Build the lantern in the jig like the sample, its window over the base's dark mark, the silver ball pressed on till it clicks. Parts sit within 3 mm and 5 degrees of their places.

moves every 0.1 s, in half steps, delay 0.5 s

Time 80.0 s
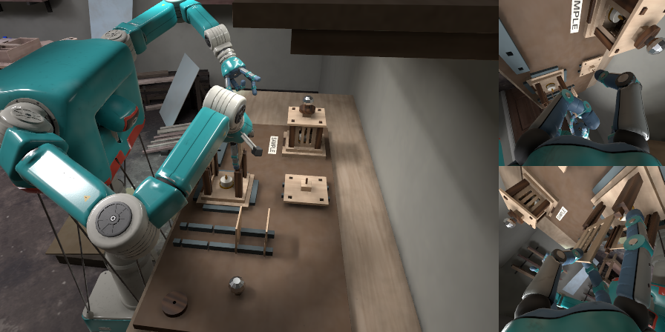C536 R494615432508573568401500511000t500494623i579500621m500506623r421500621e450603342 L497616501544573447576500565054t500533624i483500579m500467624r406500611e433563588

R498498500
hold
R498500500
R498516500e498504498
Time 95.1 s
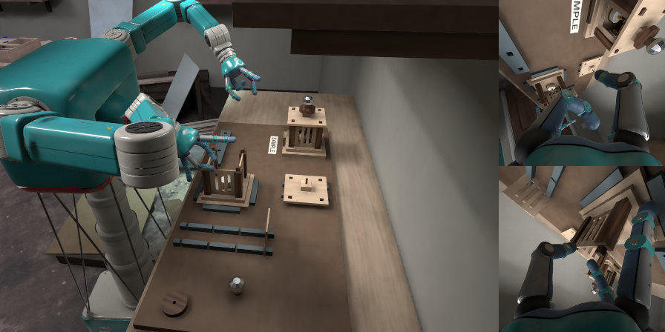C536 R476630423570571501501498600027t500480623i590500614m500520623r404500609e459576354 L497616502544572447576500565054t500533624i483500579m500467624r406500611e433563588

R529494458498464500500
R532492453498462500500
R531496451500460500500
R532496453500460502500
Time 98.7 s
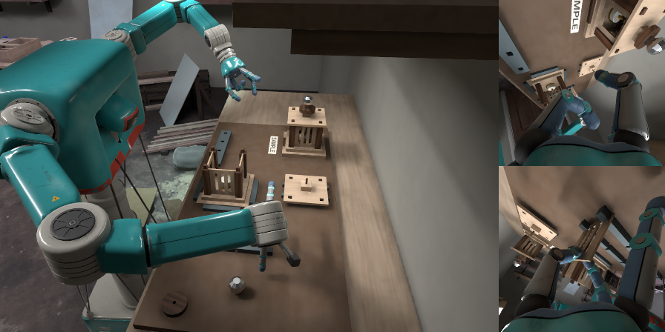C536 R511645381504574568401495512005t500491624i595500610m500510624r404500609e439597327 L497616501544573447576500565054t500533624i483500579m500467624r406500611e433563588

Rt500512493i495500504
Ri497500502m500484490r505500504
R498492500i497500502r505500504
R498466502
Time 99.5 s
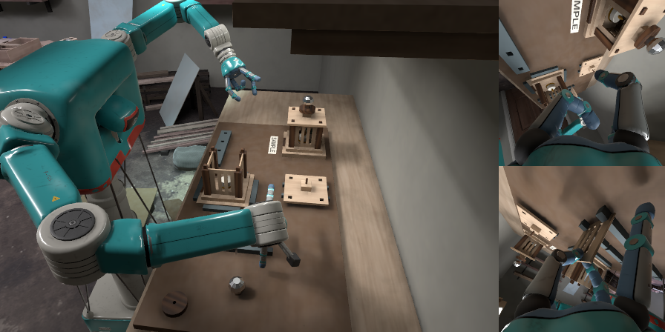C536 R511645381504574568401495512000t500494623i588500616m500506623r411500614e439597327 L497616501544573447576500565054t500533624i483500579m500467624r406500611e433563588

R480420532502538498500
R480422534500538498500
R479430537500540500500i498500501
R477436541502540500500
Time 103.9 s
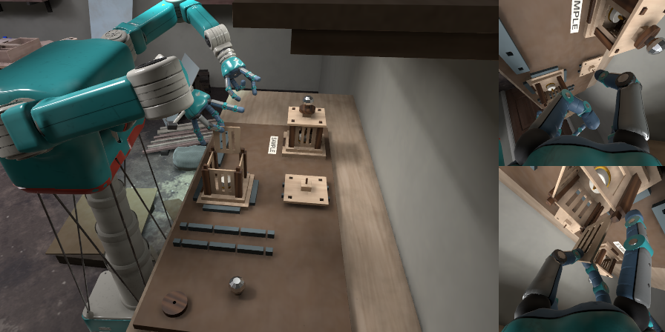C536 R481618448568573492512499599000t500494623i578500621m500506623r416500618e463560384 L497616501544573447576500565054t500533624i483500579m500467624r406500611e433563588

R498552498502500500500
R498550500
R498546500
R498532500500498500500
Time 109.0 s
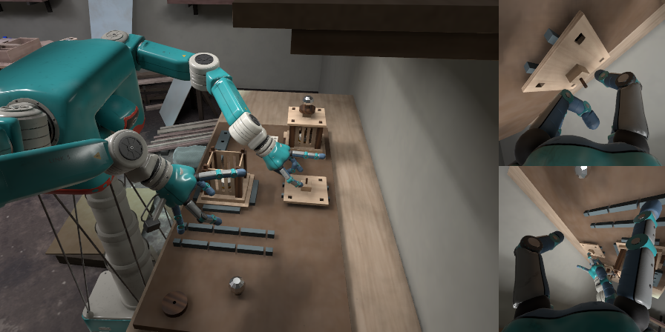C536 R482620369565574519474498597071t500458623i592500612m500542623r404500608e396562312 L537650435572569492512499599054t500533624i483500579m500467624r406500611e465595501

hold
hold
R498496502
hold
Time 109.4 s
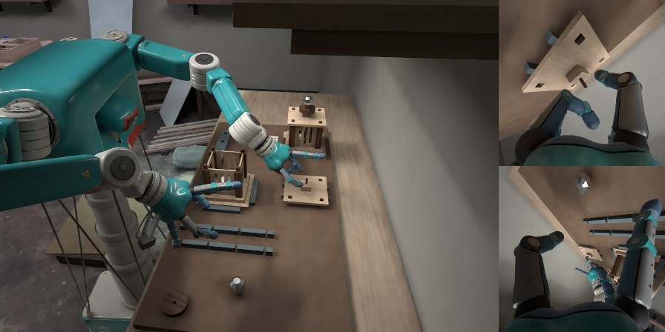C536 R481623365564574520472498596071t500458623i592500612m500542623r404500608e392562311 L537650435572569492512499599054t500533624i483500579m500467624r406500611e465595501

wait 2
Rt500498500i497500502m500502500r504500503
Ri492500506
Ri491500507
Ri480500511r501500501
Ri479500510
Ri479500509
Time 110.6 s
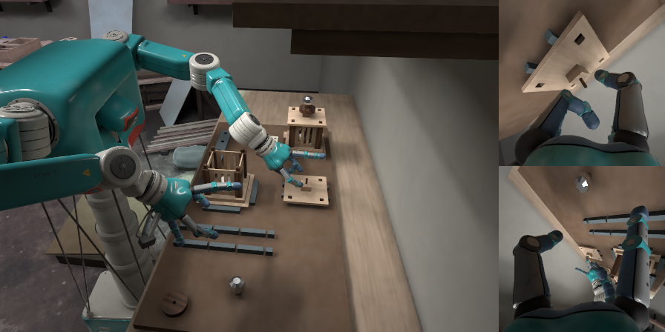C536 R481623365564574520472499596075t500456623i581500620m500544623r407500611e392562311 L537650435572569492512499599054t500533624i483500579m500467624r406500611e465595501

Ri477500499
Ri478500497
Ri478500496 L500498500
Ri479500494 L506508499
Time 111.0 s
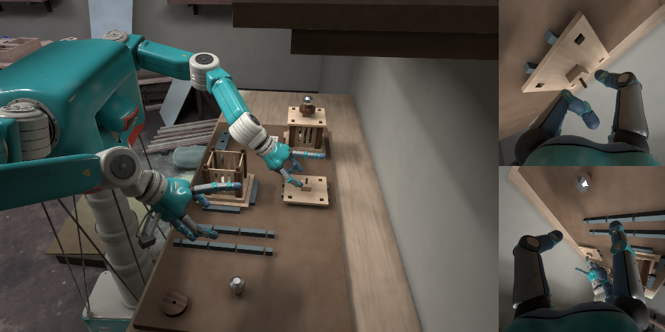C536 R481623365564574520472499596075t500456623i556500630m500544623r407500611e392562311 L537650435572569492512499599054t500533624i483500579m500467624r406500611e465595501

Ri479500492 L512518498
Ri480500491 L516522499500500502500
Ri481500489 L516522499
Ri484500489 L512518498
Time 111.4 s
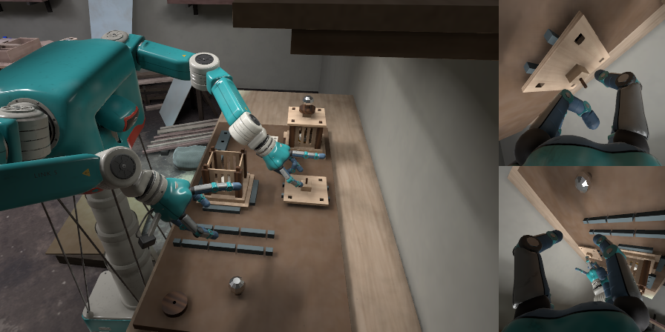C536 R481623365564574520472499596075t500456623i529500631m500544623r407500611e392562311 L537650435572569492512499599054t500533624i483500579m500467624r406500611e465595501

Ri488500490 L508512498
Ri492500492 L504506499498500500500
Ri495500493
Ri496500494
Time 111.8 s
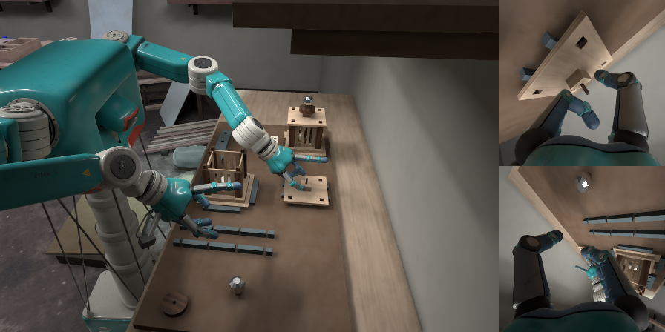C536 R481623365564574520472499596075t500456623i505500623m500544623r407500611e392562311 L539654435571570492512499599054t500533624i483500579m500467624r406500611e463598498

Ri497500494
Ri497500494 Lt500489500m500509500
Ri498500494 Lt500485499m500512500
Ri498500494 Lm500512500
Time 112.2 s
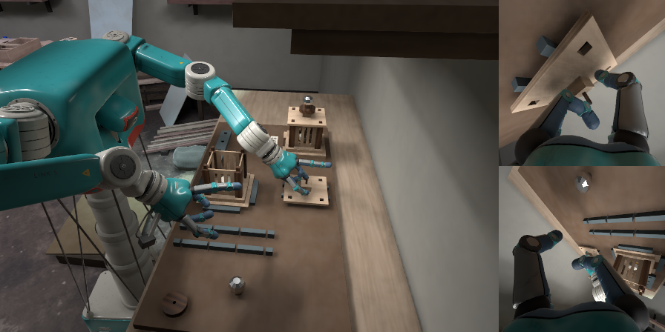C536 R481623365564574520472499596075t500455623i488500611m500544623r407500611e392562311 L542657435571570492512499599054t500533624i483500579m500467624r406500611e461601495

Ri499500494 Lm500510499
Ri499500494 Lt500497500
Ri499500494 Lt500497500m500505499
Ri499500494 Lt500496500m500508499
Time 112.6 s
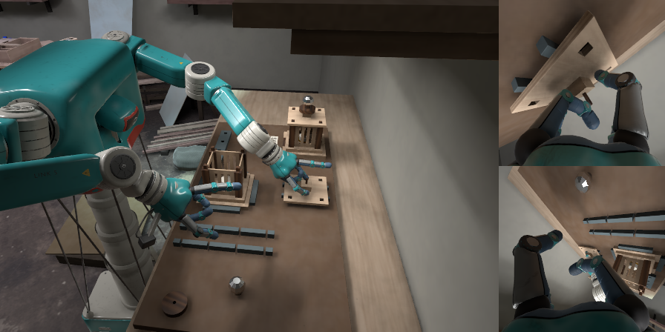C536 R481623365564574520472499596075t500455623i484500604m500544623r407500611e392562311 L542657435571570492512500599051t500532624i483500579m500468624r406500611e461601495

Ri500500494 Lt500495499m500510497
Ri500500494 Lt500494498m500512496
Ri500500494 Lt500493497m500514495
Ri500500494 Lt500492496m500515493
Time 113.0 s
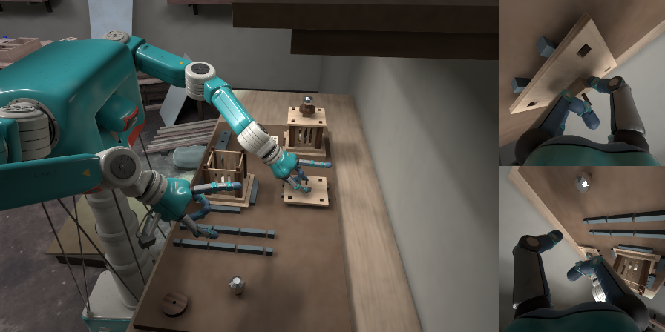C536 R481623365564574520472499596075t500455623i482500596m500544623r407500611e392562311 L542657435571570492512500599028t500520623i483500579m500479624r406500611e461601495

Ri501500494
Ri501500494
Ri501500495 L498492500
L498468500
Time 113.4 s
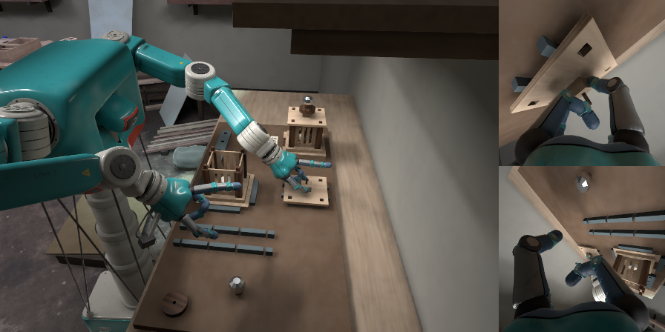C536 R481623365564574520472499596075t500455623i482500588m500544623r407500611e392562311 L542657435571570492512500599026t500519624i483500579m500480624r406500611e461601495

L494438501
L482412499e520442531
L467398498e519430537
R498498500 L459394500
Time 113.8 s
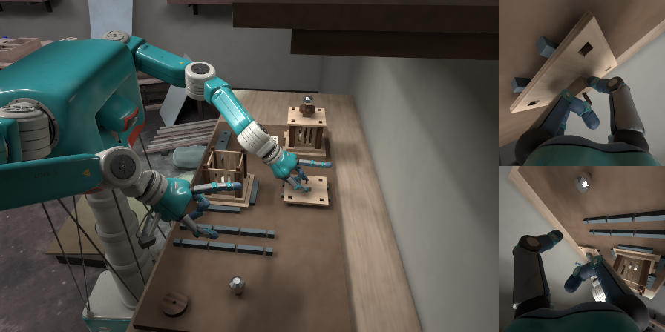C536 R481623365564574520472499596075t500455623i482500581m500544623r407500611e392562311 L542657435571570492512499599025t500520624i483500579m500481624r406500611e461601495

L453398501
L441406501
L429418502
L413440503
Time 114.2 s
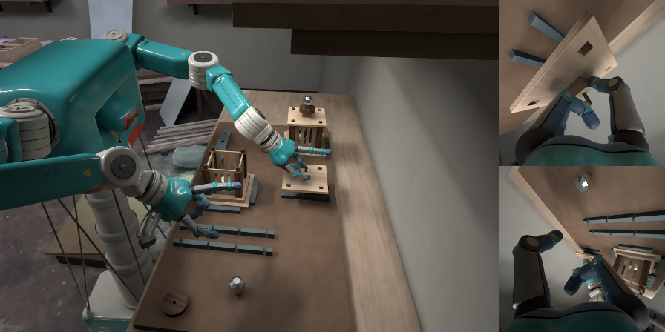C536 R481623365564574520472499596075t500455623i483500579m500544623r407500611e392562311 L539643435571570492512499599025t500520624i483500579m500481624r406500611e464593499

L401462503e500462520
L393482504502498500500
L391496503
L391506503
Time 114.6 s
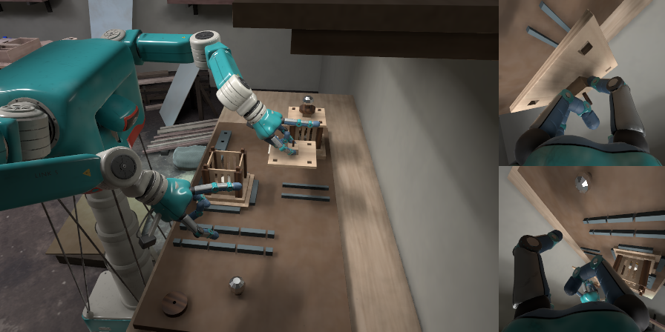C536 R481623365564574520472498596075t500455623i483500579m500544623r407500611e392562311 L528623435571570492512500599025t500520624i483500579m500481624r406500611e467580507

L395512504
L409524503
L431534501
L462538501
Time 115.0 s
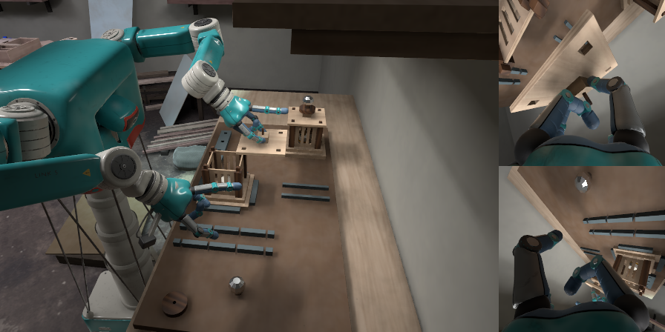C536 R481623365564574520472498596075t500455623i483500579m500544623r407500611e392562311 L506616436571570493511499599025t500520624i483500579m500481624r406500611e467572512

L488532500
L498518500
hold
hold
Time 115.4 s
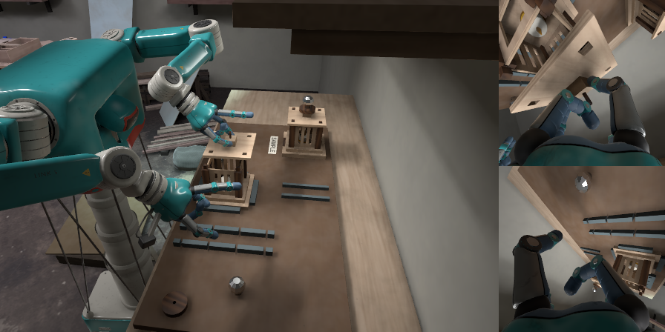C536 R481623365564574520472499596075t500455623i483500579m500544623r407500611e392562311 L486620436571570493511499599025t500520624i483500579m500481624r406500610e467572510

hold
L500500500
L500504500500500502500
L498506500
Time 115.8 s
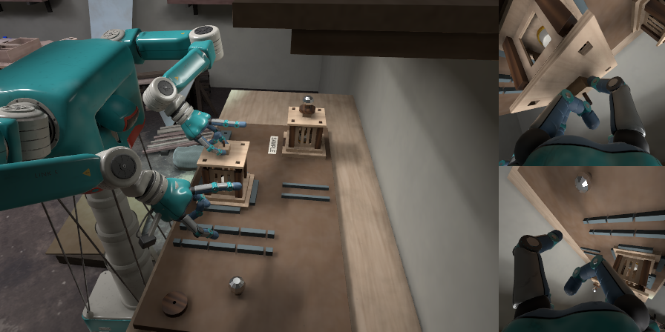C536 R481623365564574520472499596075t500455623i483500579m500544623r407500611e392562311 L483626437571570493511499599025t500520624i483500579m500481624r406500610e467576508

L498506500
L498508500
L498510500
L498510500
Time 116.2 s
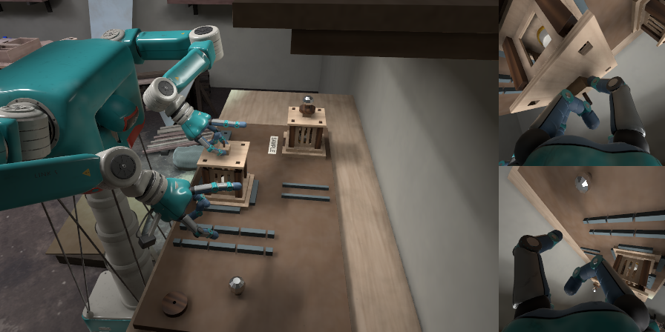C536 R481623365564574520472499596075t500455623i483500579m500544623r407500611e392562311 L483626437571570493511499599025t500520624i483500579m500481624r406500610e467576508

L498508500
L498506500
hold
hold
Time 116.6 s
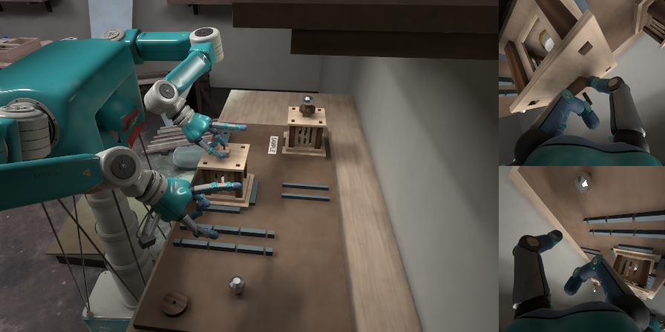C536 R481623365564574520472499596075t500455623i483500579m500544623r407500611e392562311 L483629437570571493511499599025t500520624i483500579m500481624r406500610e467578508

Lt500505500m500495500r499500499
Lt500518498m500490499
Lt500515497m500491498
Lt500517498m500489499
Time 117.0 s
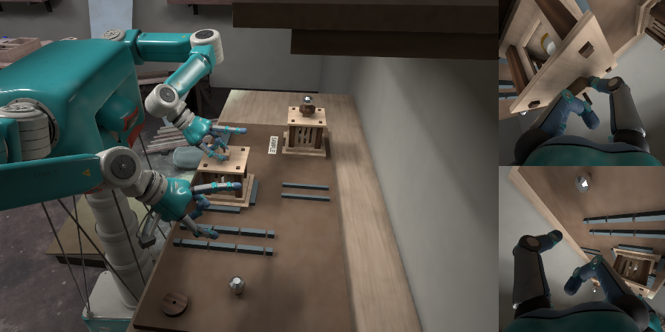C536 R481623365564574520472499596075t500455623i483500579m500544623r407500611e392562311 L483631437571571493511499599025t500520624i483500579m500481624r406500610e467579508

Lt500503500m500492500
Lt500497501m500495501r498500498
Lt500494502
Lt500495501m500500501
hold
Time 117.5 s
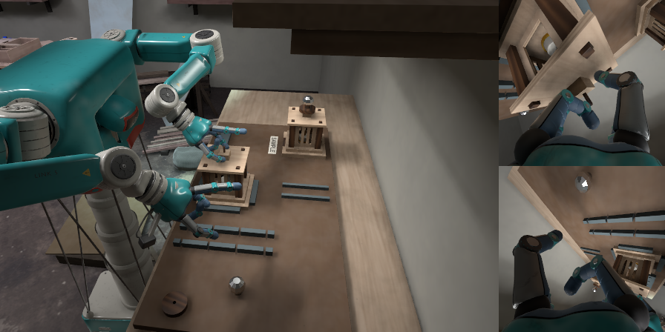C536 R481623365564574520472499596075t500455623i483500579m500544623r407500611e392562311 L483631437570571493511499599047t500534622i483500579m500474622r406500611e467579508

hold
hold
hold
R482510483500494500500 L484474501e497480496
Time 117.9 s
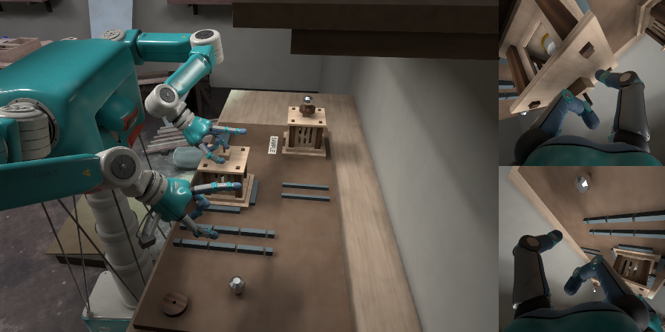C536 R481623365564574520472499596075t500455623i483500579m500544623r407500611e392562311 L483631437570571493511499599052t500534623i483500579m500468623r407500611e467579508

R465526464498486500500 L473448509
R449540449498480500500 L482434534
R442546444498476502500 L502436561
R447544445500476500500 L516450572
R453540448500478500500e452502507 L520466572500498502500
R454538450498480500500e458512504 L520476570
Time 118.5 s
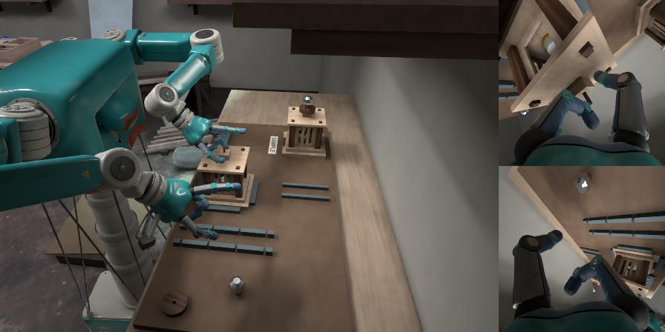C536 R480624364564574521470499595075t500455623i483500579m500544623r407500611e390562311 L482629437570571493511499599050t500532623i483500579m500468623r407500611e467578508

R452538450498478500500e462518503 L523482575
R450538451498478500500e464522503 L524488581
R462544461498480498500 L525494589
R482550479500486498500 L529496596
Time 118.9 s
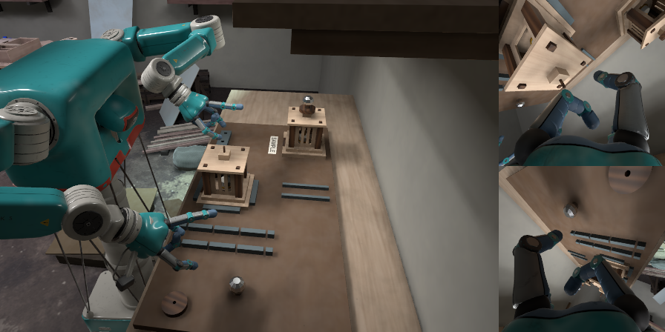C536 R468634353559574531456498590075t500455623i483500579m500544623r407500611e376560312 L481617448571571493511499599050t500532623i483500579m500468623r407500611e468570519

R497548494500492500500 L530500602e460500612
R507536505 L530504602e451500607
R505520507498498500500 L526508595e449504593
L525512585
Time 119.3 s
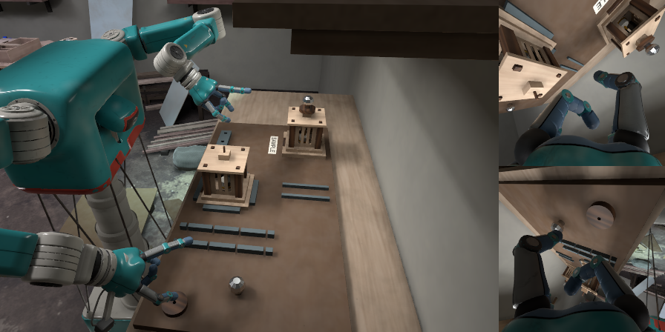C536 R458643342554575538443499582075t500455623i483500579m500544623r407500611e368564313 L486613464570571493511499599050t500532623i483500579m500468623r407500611e467568537

L519512568
R500498500 L513508546
L507502523
L502500508
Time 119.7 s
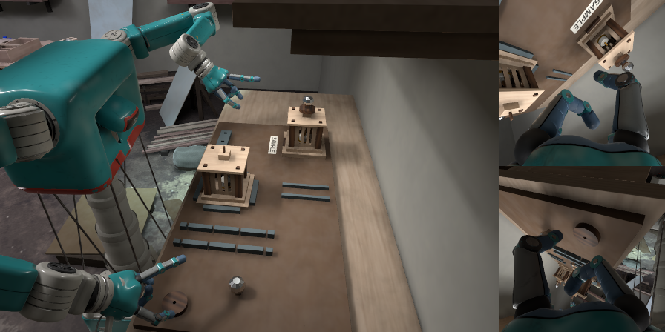C536 R456653340552575542438499578075t500455623i483500579m500544623r407500611e372567312 L493613486570571493511499599050t500532623i483500579m500468623r407500611e458569561

hold
hold
R498500500
R505510505499502504500
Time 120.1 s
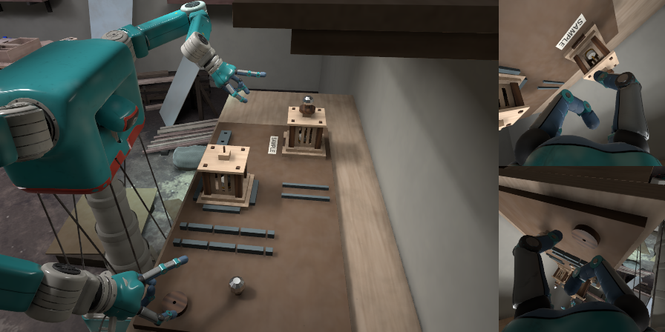C536 R456654340551575542437500578075t500455623i483500579m500544623r407500611e374567311 L497616501570571493511499599050t500532623i483500579m500468623r407500611e449570575

R512522510495504507500
R514528511492504510500
R514528511492502510500
R510524510493502507500
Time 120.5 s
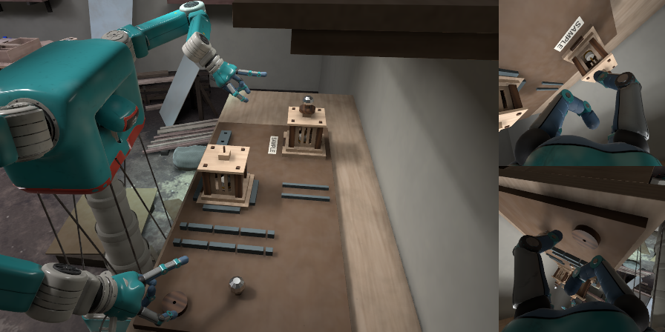C536 R457654340551575542437500578075t500455623i483500579m500544623r407500611e374567311 L497617502570571493510499599050t500532623i483500579m500468623r407500611e448570576

R507518507495502505500
R505508505498502502500
hold
hold
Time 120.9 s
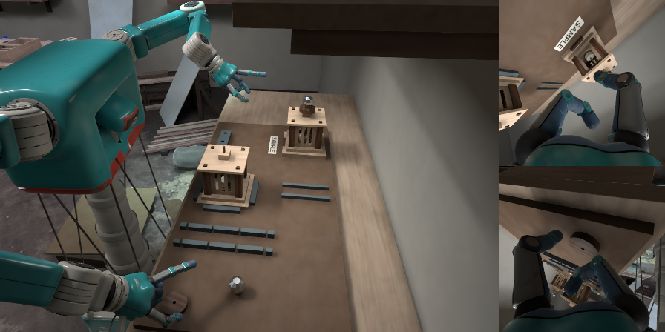C536 R459659342548580537439500579075t500455623i483500579m500544623r407500611e381566310 L497617502570571493510499599050t500532623i483500579m500468623r407500611e448570576

hold
Rt500515500m500486500
hold
hold
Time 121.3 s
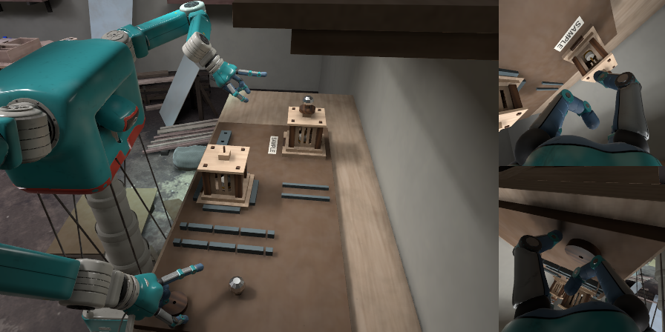C536 R461663343546582535440500580075t500455623i483500579m500544623r407500611e389566310 L497617501570571493510499599050t500532623i483500579m500468623r407500611e448570576

hold
Rt500503500m500495500
Rt500504499m500492499
Rt500506498m500489499
Rt500507497m500487498
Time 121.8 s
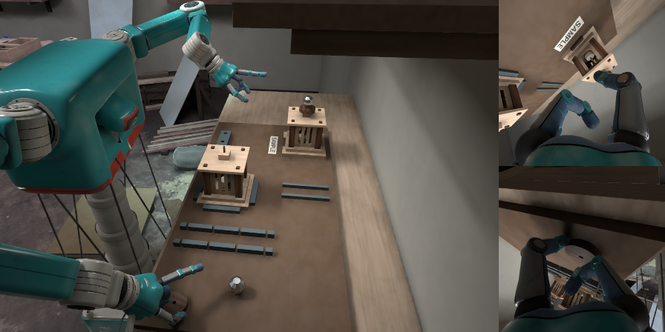C536 R461663343546582535440500580053t500468624i483500579m500534623r407500611e389566310 L497617501570571493510499599050t500532623i483500579m500468623r407500611e448570576

Rt500508497m500486497
Rt500509496m500485495
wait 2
R499472506
R501446518500498500500
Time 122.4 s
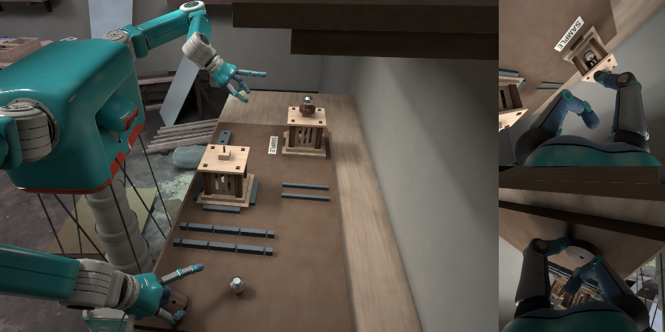C536 R461663343546582535440500580049t500469623i483500579m500531624r407500611e389566310 L497617501570571493510499599050t500532623i483500579m500468623r407500611e448570576

R509440549500492500500
R518448580500486502500
R525454595500482502500
R525454597500482500500
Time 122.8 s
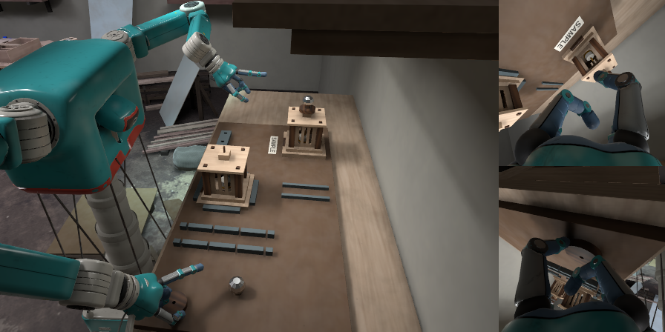C536 R461662343546582535440499580048t500468623i483500579m500530624r407500611e389566310 L497617501570571493510499599050t500532623i483500579m500468623r407500611e448570576

R521452598500484500500
R521454598502484500500
R523454597502484500500
R523454595500484500500
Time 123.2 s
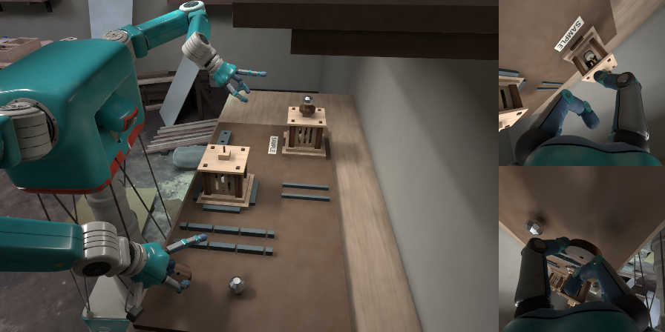C536 R464651356542582538434499575048t500468623i483500579m500530624r407500611e386565310 L497617501570571493510499599050t500532623i483500579m500468623r407500611e448570576

R521452596500482500500
R521454598502482500500
R523454597502484502500
R523454595502484502500
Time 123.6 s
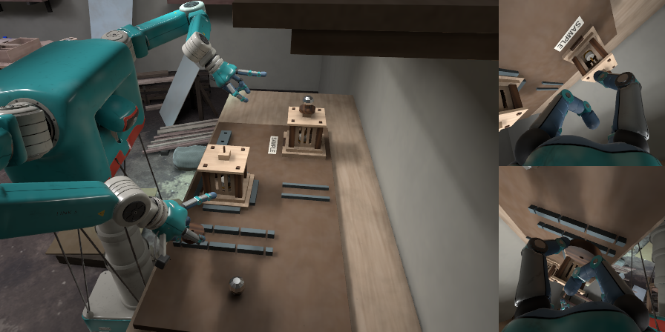C536 R469641377537582544425499566048t500468622i483500579m500530624r407500611e399563312 L497617501570571493510499599050t500532623i483500579m500468623r407500611e448570576

R521452596502484500500
R521454596500484500500
R521452596500482500500e567474564
R522456593500482500500e562476569
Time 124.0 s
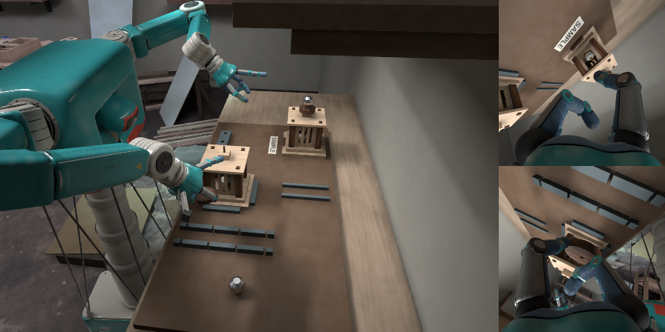C536 R474632398531582548417498556048t500468622i483500579m500530624r407500611e416560317 L497617501570571493510499599050t500532623i483500579m500468623r407500611e448570576

R518470584502486500500
R513486567502490500500
R507506537500494500500
R502520510
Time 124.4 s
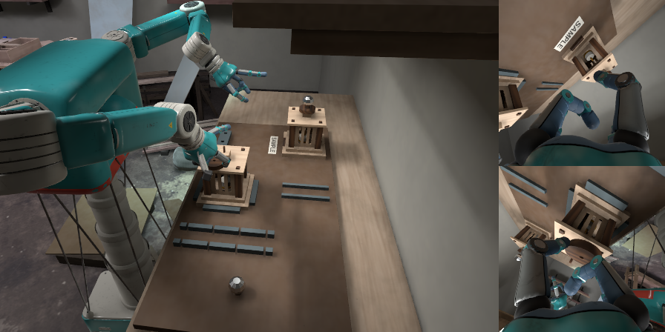C536 R479622419524582552411497545048t500468622i483500579m500530624r407500611e433556328 L497617501570571494510499599050t500532623i483500579m500468623r407500611e448570576

R500518498
hold
hold
hold
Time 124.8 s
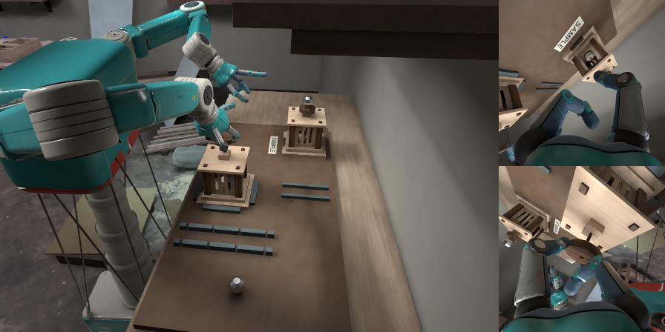C536 R483617436519582554407497536048t500468622i483500579m500530624r407500611e445553342 L497617502570571493510499599050t500532623i483500579m500468623r407500611e448570576

R498498500
R498500498502500498500
R496504499
R498508498
R498510500
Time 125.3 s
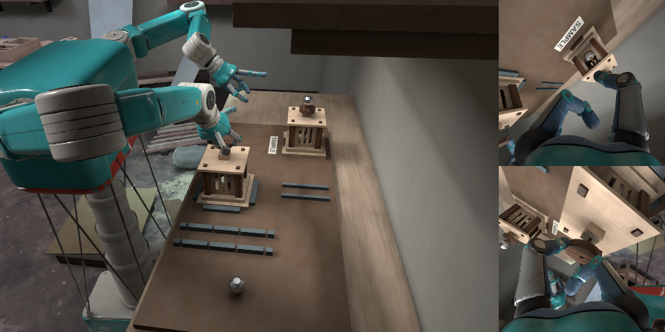C536 R483621436518582554407497536048t500468622i483500579m500530624r407500611e447554343 L497617502570571493510499599050t500532623i483500579m500468623r407500611e448570576

R498510500
R498508500
R498508500
R498508500
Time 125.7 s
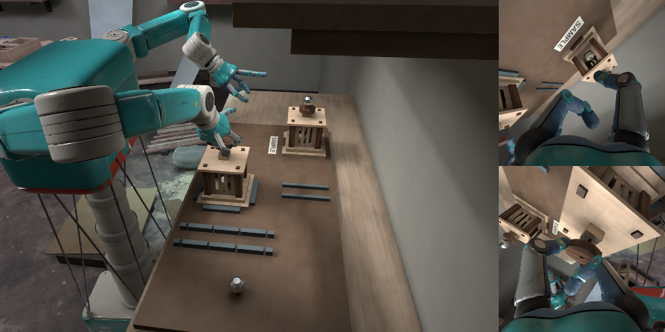C536 R483622436519581555407498536048t500468622i483500579m500530624r407500611e447555343 L497617501570571493510499599050t500532623i483500579m500468623r407500611e448570576

R498510500e503500504
R498508500e503500504
R498506500e502502502
Re502502500
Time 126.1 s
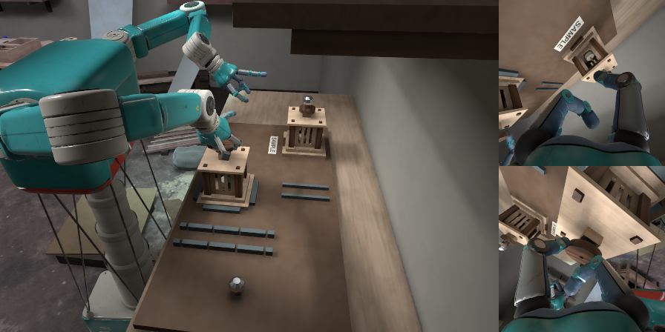C536 R483624436519582555407498536048t500468622i483500579m500530624r407500611e447556343 L497617502570571493510499599050t500532623i483500579m500468623r407500611e448570576

hold
hold
Rt500500501m500502500
Rt500482499m500516500
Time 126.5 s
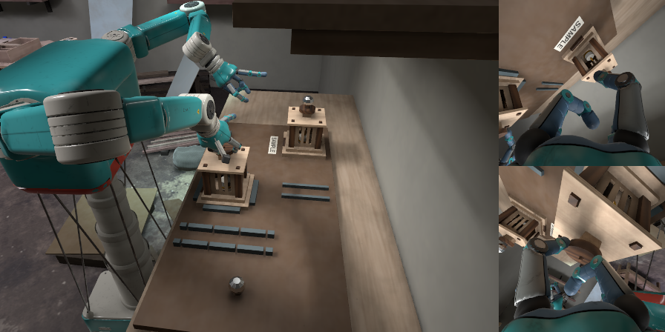C536 R483627436519582555407498536048t500468622i483500579m500530624r407500611e448556344 L497617502570571493510499599050t500532623i483500579m500468623r407500611e448570576

Rt500474498m500517501
Rt500475497m500517500
Rt500496500m500508499
Rt500508502m500501499
Rt500511502m500497499
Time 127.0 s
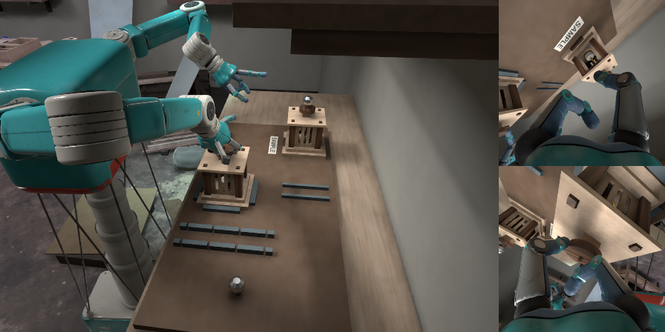C536 R483627436519582555407498536049t500468623i483500579m500531624r407500611e448556344 L497617502570571493510499599050t500532623i483500579m500468623r407500611e448570576

Rt500507501
hold
hold
hold
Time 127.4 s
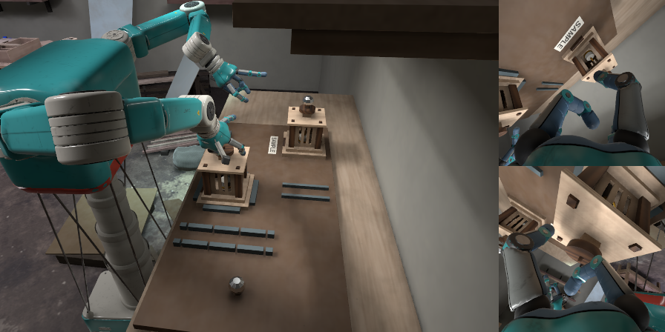C536 R483627436519582555407498536091t500444621i483500579m500548624r407500611e448556344 L497617501570571493510499599050t500532623i483500579m500468623r407500611e448570576

R494474489
R490446480
R489428476
R490426480
